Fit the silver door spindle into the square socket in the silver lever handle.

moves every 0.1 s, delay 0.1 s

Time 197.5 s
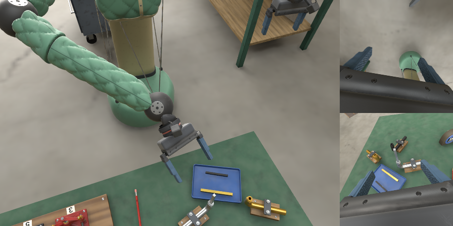C555 R520685324550555433420499439110e385619421 L599652442500600500402500479110e622576566

done
